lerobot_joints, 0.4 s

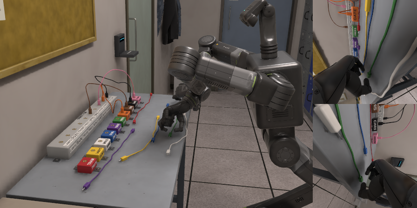R joints 115 46 -124 138 -137 112 -102, 404 -310 838, -4 -74 -67, 100 -5 -1, 14, tips 17 26 106, 17 67 108, 6 43 74, -10 40 66, -21 39 59. L joints 118 5 -121 119 67 -107 92, 428 117 838, 3 74 -67, -100 5 0, 13, tips 17 -27 106, 18 -66 108, 6 -44 74, -10 -41 66, -22 -39 60. Torso joints 182. Base. Camera 296 1335 1376, 14 -94 -32, -99 -15 1
{"right_j1.pos": 114.6, "right_j2.pos": 45.7, "right_j3.pos": -124.4, "right_j4.pos": 138.1, "right_j5.pos": -137.2, "right_j6.pos": 111.9, "right_j7.pos": -102.2, "right_grip.pos": 15, "right_thumb_x.pos": 17.2, "right_thumb_y.pos": 26.3, "right_thumb_z.pos": 106.5, "right_index_x.pos": 17.5, "right_index_y.pos": 67.3, "right_index_z.pos": 107.6, "right_middle_x.pos": 6.2, "right_middle_y.pos": 43.4, "right_middle_z.pos": 74.4, "right_ring_x.pos": -9.9, "right_ring_y.pos": 40.0, "right_ring_z.pos": 65.8, "right_little_x.pos": -21.4, "right_little_y.pos": 39.2, "right_little_z.pos": 59.2, "left_j1.pos": 118.4, "left_j2.pos": 5.0, "left_j3.pos": -121.1, "left_j4.pos": 118.7, "left_j5.pos": 67.2, "left_j6.pos": -107.2, "left_j7.pos": 92.1, "left_grip.pos": 14, "left_thumb_x.pos": 17.4, "left_thumb_y.pos": -26.6, "left_thumb_z.pos": 106.4, "left_index_x.pos": 17.5, "left_index_y.pos": -66.4, "left_index_z.pos": 108.0, "left_middle_x.pos": 6.1, "left_middle_y.pos": -43.6, "left_middle_z.pos": 74.2, "left_ring_x.pos": -9.9, "left_ring_y.pos": -40.6, "left_ring_z.pos": 66.1, "left_little_x.pos": -21.5, "left_little_y.pos": -38.6, "left_little_z.pos": 59.6, "t1.pos": 181.9, "forward.pos": 0.0, "left.pos": 0.0, "turn_left.pos": 0.0}

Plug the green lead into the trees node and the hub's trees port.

{"right_j1.pos": 112.6, "right_j2.pos": 45.2, "right_j3.pos": -125.7, "right_j4.pos": 137.4, "right_j5.pos": -139.5, "right_j6.pos": 111.5, "right_j7.pos": -100.5, "right_grip.pos": 8, "right_thumb_x.pos": 17.5, "right_thumb_y.pos": 29.5, "right_thumb_z.pos": 106.5, "right_index_x.pos": 17.8, "right_index_y.pos": 59.5, "right_index_z.pos": 107.6, "right_middle_x.pos": 6.2, "right_middle_y.pos": 43.2, "right_middle_z.pos": 74.7, "right_ring_x.pos": -9.9, "right_ring_y.pos": 40.0, "right_ring_z.pos": 65.5, "right_little_x.pos": -21.0, "right_little_y.pos": 39.0, "right_little_z.pos": 58.4, "left_j1.pos": 116.6, "left_j2.pos": 4.3, "left_j3.pos": -122.2, "left_j4.pos": 117.6, "left_j5.pos": 66.2, "left_j6.pos": -107.1, "left_j7.pos": 93.1, "left_grip.pos": 6, "left_thumb_x.pos": 17.7, "left_thumb_y.pos": -30.9, "left_thumb_z.pos": 106.4, "left_index_x.pos": 18.9, "left_index_y.pos": -58.5, "left_index_z.pos": 108.1, "left_middle_x.pos": 6.1, "left_middle_y.pos": -43.9, "left_middle_z.pos": 73.8, "left_ring_x.pos": -9.9, "left_ring_y.pos": -40.6, "left_ring_z.pos": 66.1, "left_little_x.pos": -21.3, "left_little_y.pos": -38.6, "left_little_z.pos": 59.6, "t1.pos": 182.0, "forward.pos": 0.0, "left.pos": -0.1, "turn_left.pos": 0.0}
